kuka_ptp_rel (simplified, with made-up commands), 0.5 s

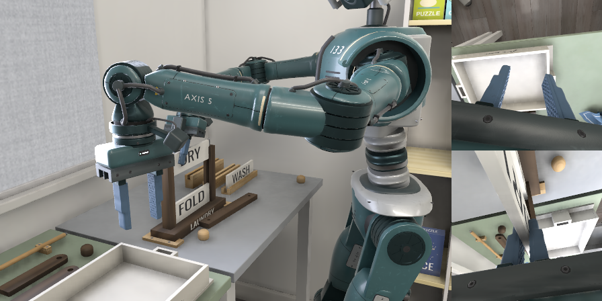R joints 81 28 -88 87 -93 63 -10, 531 -26 209, 15 39 -91, -93 36 0, 8. L joints 76 69 -65 75 82 -101 143, 469 514 279, -1 1 -100, 65 76 0, 45. Torso joints 485. Base. Camera 257 1142 560, 12 -96 -26, -99 -12 -2

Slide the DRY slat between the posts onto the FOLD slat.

R: PTP_REL {A1 -6.74, A2 -1.65, A3 -2.41, A4 -4.55, A5 -3.76, A6 -6.46, A7 -3.14}
R: GRIP(0.2)
